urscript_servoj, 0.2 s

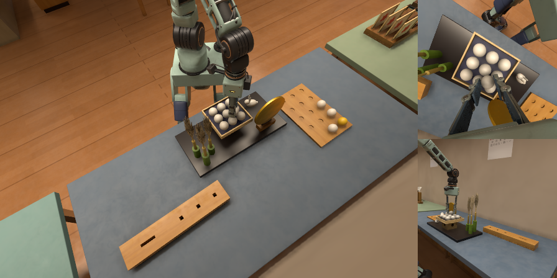R joints 16 3 47 125 -2 53 -46, 327 173 144, -1 0 -100, -98 20 1, 35. Torso joints 276. Base. Camera 793 139 772, -47 -8 -88, -2 100 -8
servoj([0.2733, 0.0523, 0.8182, 2.1890, -0.0435, 0.9259, -0.7976])
rq_move(191)
set_torso([0.276])
set_base([0.000, 0.000, 0.0000])

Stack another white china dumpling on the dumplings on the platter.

rq_move(163)
